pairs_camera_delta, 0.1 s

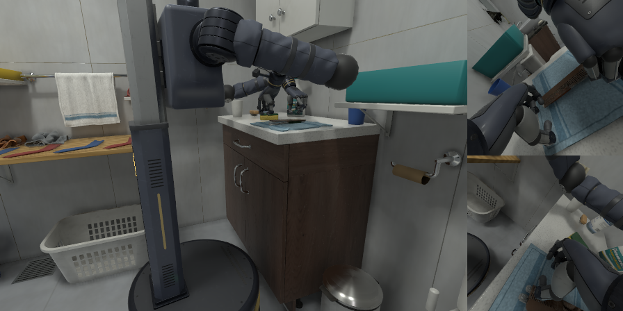R 142 -176 1025, 6 98 20, -38 -16 91, 22, tips 17 21 106, 17 72 108, 7 43 74, -10 41 66, -22 39 59. L 291 -193 1084, 7 98 19, -38 -15 91, 22, tips 17 -20 107, 17 -71 108, 6 -43 74, -9 -40 65, -21 -39 59. Base. Camera 1000, -3 -97 -26

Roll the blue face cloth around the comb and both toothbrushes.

R: position x=-9 y=+1 z=+18 rotation rx=-0.4 ry=+0.1 rz=-0.3 grip=-1 thumb thumb_x=+0 thumb_y=+0 thumb_z=+0 index index_x=+0 index_y=-2 index_z=+0 middle middle_x=-1 middle_y=+0 middle_z=+0 ring ring_x=+0 ring_y=-1 ring_z=+0 little little_x=+1 little_y=+0 little_z=+0 | L: position x=-5 y=+1 z=+19 rotation rx=-0.7 ry=+0.0 rz=+0.1 grip=-3 thumb thumb_x=+0 thumb_y=-2 thumb_z=+0 index index_x=+1 index_y=+2 index_z=+0 middle middle_x=+0 middle_y=+0 middle_z=+0 ring ring_x=+0 ring_y=+0 ring_z=+0 little little_x=+1 little_y=+0 little_z=-1 | base forward=+0 left=+0 turn_left=+0.0
